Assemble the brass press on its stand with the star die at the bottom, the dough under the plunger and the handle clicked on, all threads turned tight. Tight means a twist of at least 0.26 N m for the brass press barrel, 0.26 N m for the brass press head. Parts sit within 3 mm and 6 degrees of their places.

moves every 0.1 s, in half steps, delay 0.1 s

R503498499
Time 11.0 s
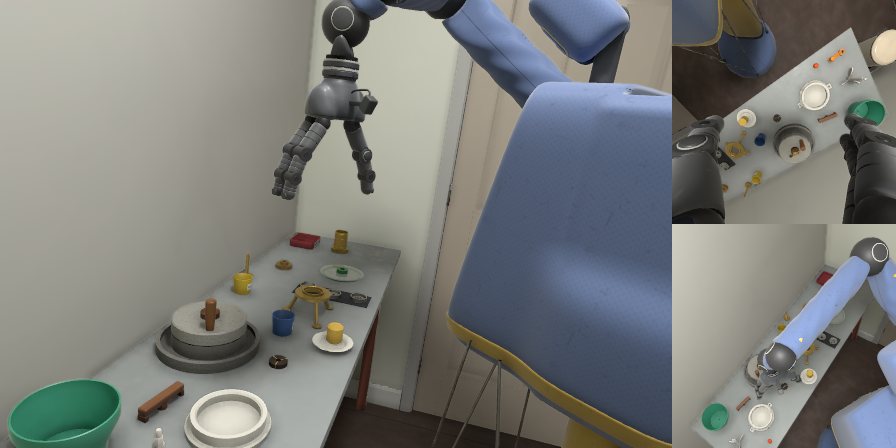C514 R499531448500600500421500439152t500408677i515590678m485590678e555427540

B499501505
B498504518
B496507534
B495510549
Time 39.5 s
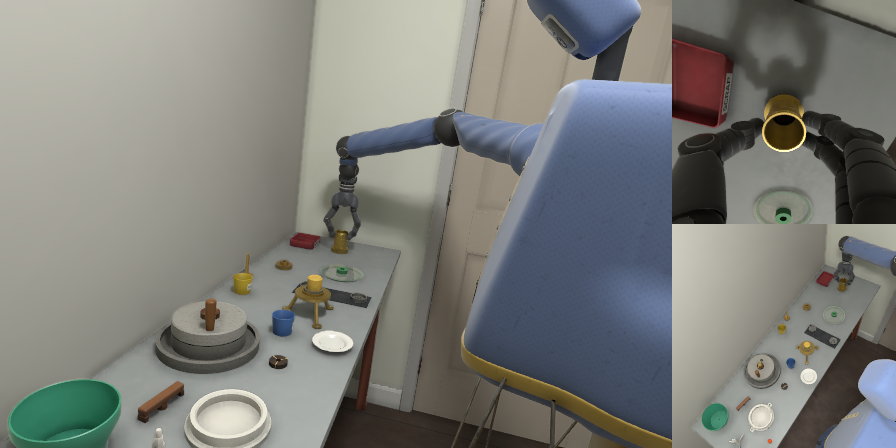C514 R519623701500600500600500496046t500464677i515533678m485532678e596504627

Rt500533487i500476492m500476492
R502490496t500531488
R502480496t500531488i500475492m500475492
R499462487
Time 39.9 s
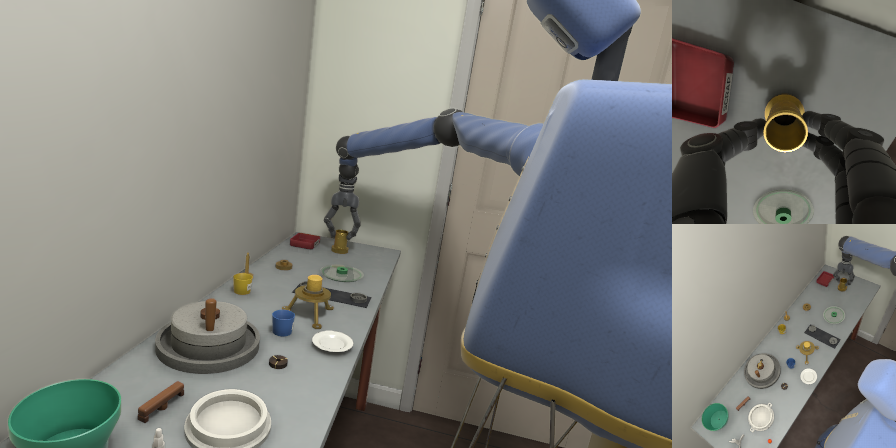C514 R519622701500600500600500496042t500467676i515532678m485531678e596504627

R498444473
R495434450500496500500
R491434423500490500500
R485444401500478500500
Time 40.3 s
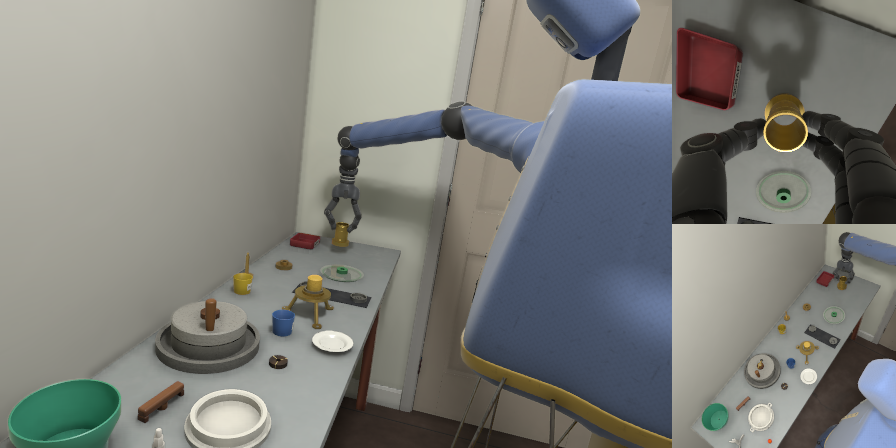C514 R518610691500600500600500499042t500467676i515532678m485531678e604495628

R487458392498468499500
R484470387498458499500
R483476385498450499500
R483476385498446499500
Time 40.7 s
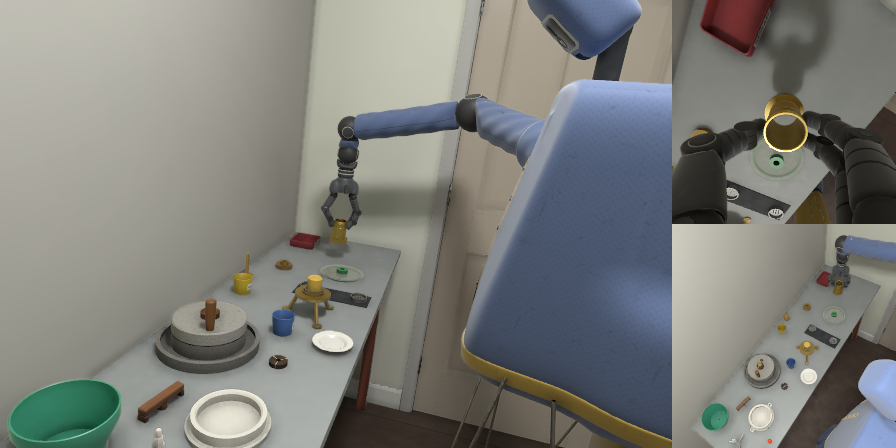C514 R514604668500600501596500528042t500467676i515532678m485531678e613489628

R484476383498444499500e502478496
R484476383498444499500e495478496
R484478383498444499500e493480495
R483478385498444499500e487484495
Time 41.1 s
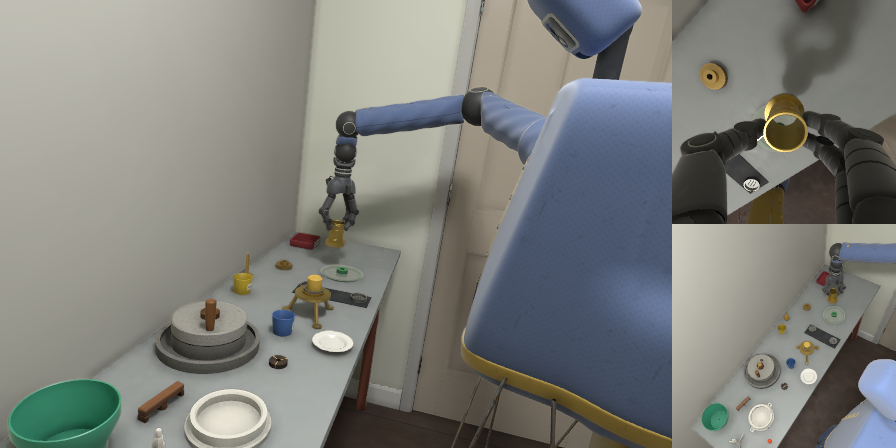C514 R511600644500600501577499564042t500467676i515532678m485531678e615484627

R484480383496444498500e483482493
R483478385496444498500e479484493
R484478383498444499500e475482492
R482478382498444499500e472478490
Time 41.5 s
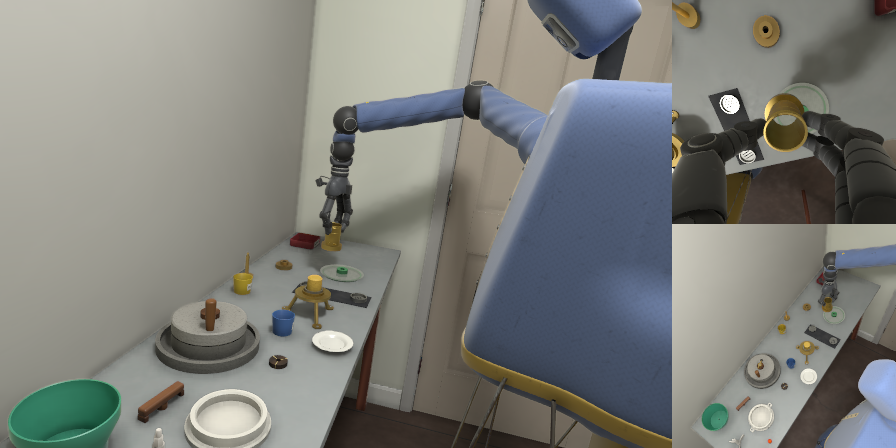C514 R508596623500600501550499587042t500467676i515532678m485531678e612480626

R484478383498444499500e466478488
R483476385498444499500e462478486
R484478383498444499500e458482487
R483478385496444498500e454482485
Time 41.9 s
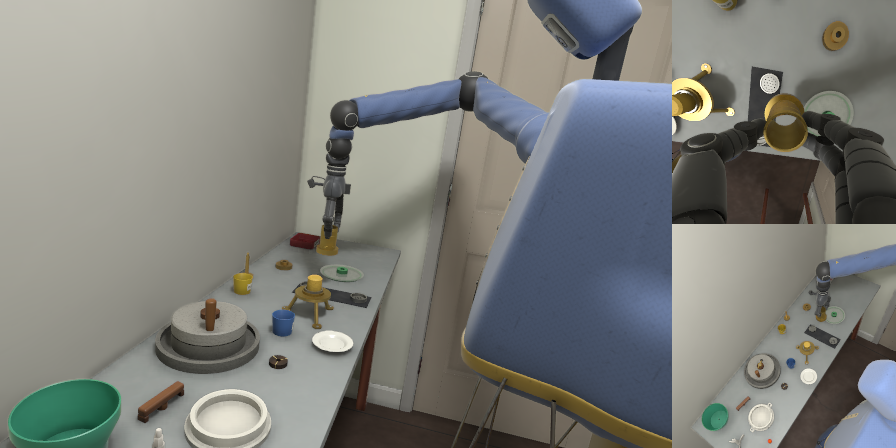C514 R504592596500600501505499600042t500467676i515532678m485531678e603473622

R483478385496444498500e451476482
R484478383498446499500e448474478
R484476383497450501500e445476475
R485478385498458499500e444480474
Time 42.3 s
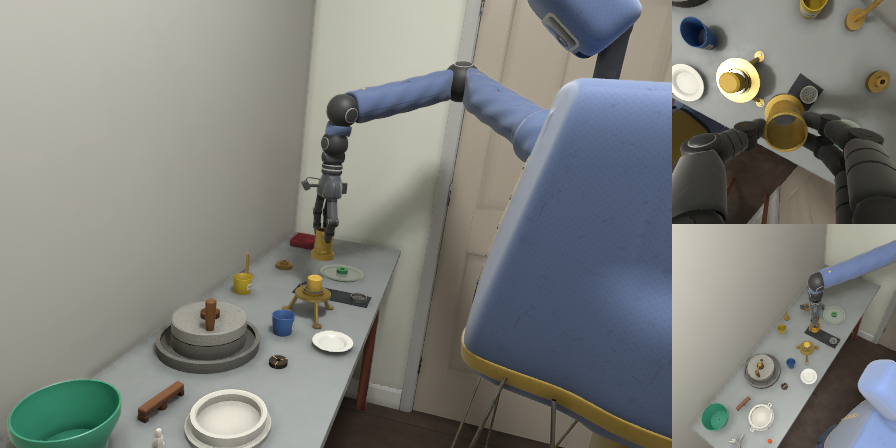C514 R500588572500600500466500594042t500467676i515532678m485531678e591467617

R485482392498470499500e441480471
R486492403498482499500
R490504420497490501500
R495516446
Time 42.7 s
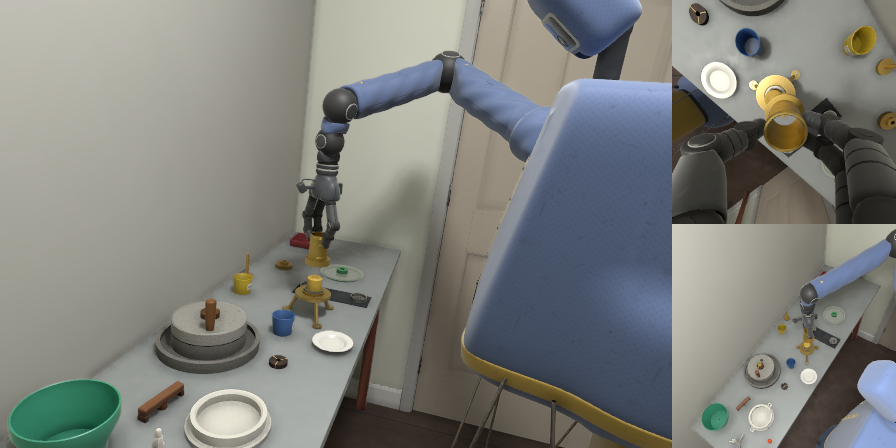C514 R497588552500600500451500587042t500467676i515532678m485531678e579464611

R498520473
R499514491500500500500
hold
hold
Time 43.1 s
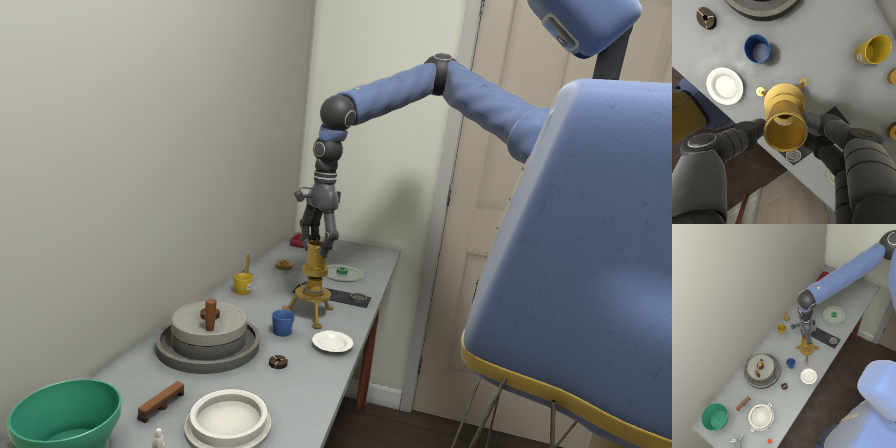C514 R497591548500600500451500587042t500467676i515532678m485531678e575466611

hold
R501502498
R501510498
R503516499
R501518498
